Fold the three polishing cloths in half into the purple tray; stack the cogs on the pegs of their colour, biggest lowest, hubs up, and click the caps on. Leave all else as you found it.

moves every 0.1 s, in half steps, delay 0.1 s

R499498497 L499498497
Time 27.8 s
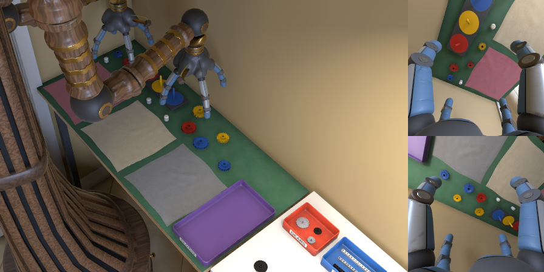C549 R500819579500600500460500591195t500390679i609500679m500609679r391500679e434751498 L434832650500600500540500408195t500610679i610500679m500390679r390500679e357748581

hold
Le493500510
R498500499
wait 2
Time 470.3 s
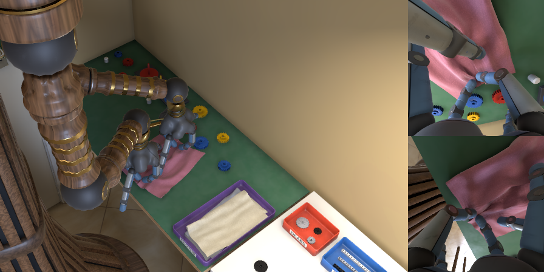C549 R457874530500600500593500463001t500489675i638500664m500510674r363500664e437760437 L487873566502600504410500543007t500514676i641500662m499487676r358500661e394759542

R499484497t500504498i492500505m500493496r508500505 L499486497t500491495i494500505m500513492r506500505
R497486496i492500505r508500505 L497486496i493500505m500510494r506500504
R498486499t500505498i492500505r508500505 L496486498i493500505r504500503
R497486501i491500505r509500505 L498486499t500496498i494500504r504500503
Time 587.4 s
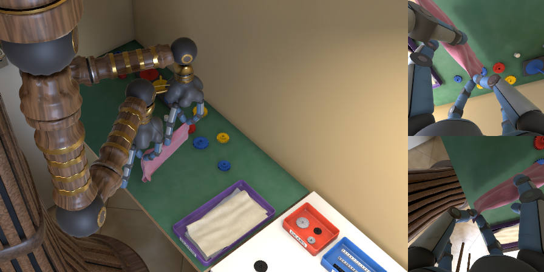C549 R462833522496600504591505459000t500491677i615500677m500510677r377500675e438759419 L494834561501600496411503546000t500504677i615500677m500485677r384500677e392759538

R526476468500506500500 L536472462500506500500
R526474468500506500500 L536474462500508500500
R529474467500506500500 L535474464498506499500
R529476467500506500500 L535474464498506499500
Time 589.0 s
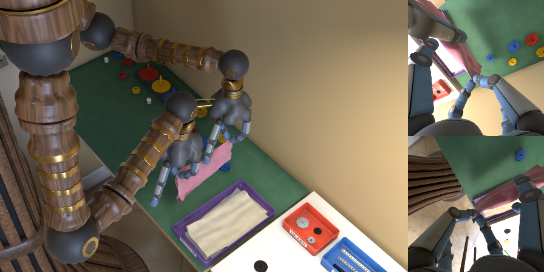C549 R491815491497600505585505448000t500491677i615500677m500510677r377500675e436755401 L528815526500600497418502557000t500504677i615500677m500485677r384500677e429748566

R532482462 L534480461498504499500
R531482464498504499500 L536480462
R532482465e504500495 L537482460499502497500
R533484463500502500500 L535484459499504497500
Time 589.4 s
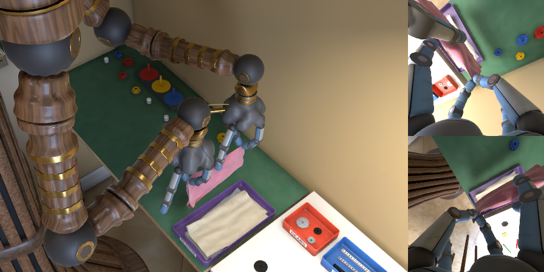C549 R499811482497600505583505445000t500491677i615500677m500510677r377500675e435754399 L537811517500600496419502559000t500504677i615500677m500485677r384500677e441742565

R532488460500502500500 L535484459
R533490458 L536488457
R534490456 L534490456
R534490456 L533490458
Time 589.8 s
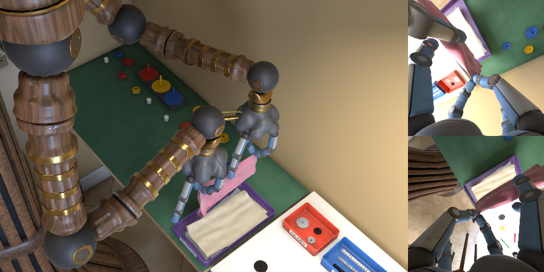C549 R507808473496600505583506445000t500491677i615500677m501510677r377500675e435754398 L546809507500600496420502560000t500504677i615500677m500485677r384500677e452736560

R534492456e505498498 L535490459
R533494458e508498497 L533492458
R530494461 L530492461
R525492466 L525492466
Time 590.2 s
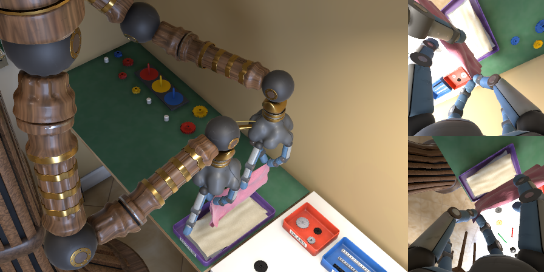C549 R514807464496600505583506445000t500491677i615500677m501510677r377500675e436753397 L553808499500600496420502560000t500504677i615500677m500485677r384500677e462729553

R519494474 L519492474
R512496484 L511494485
R503496493 L504496495
hold
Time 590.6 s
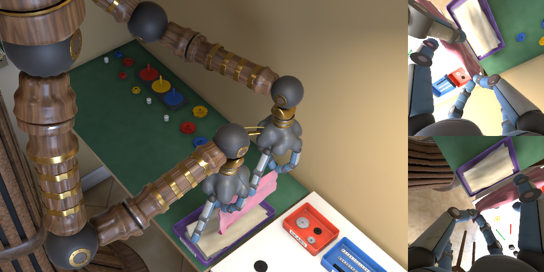C549 R520806458496600505583506445000t500491677i615500677m501510677r377500675e436754398 L559807492500600496420503560000t500504677i615500677m500485677r384500677e467724547

hold
hold
hold
hold
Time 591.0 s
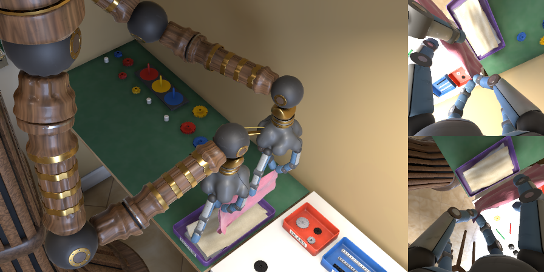C549 R520806458497600505583505444000t500491677i615500677m501510677r377500675e436754398 L559807492501600496420503560000t500504677i615500677m500485677r384500677e467724547

hold
hold
hold
hold
